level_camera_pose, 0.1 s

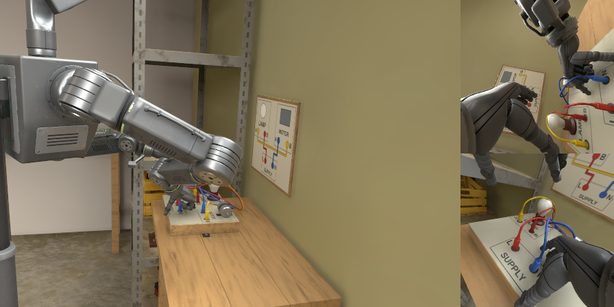R -140 450 1119, -18 95 27, 81 -1 59, 65, tips 13 -12 102, 13 94 102, 6 36 62, -8 33 56, -18 32 50. L -153 330 1211, 62 70 35, -75 42 51, 81, tips 13 10 103, 18 -89 104, 3 -90 105, -11 -90 102, -24 -88 86. Base. Camera 492, 1 21 98, 100 -7 0
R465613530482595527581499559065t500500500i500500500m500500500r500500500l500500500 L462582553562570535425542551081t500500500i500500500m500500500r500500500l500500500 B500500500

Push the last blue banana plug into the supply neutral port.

R466611529481595526581501559053t499509502i496492502l501500499 L462583553562570535425542551081
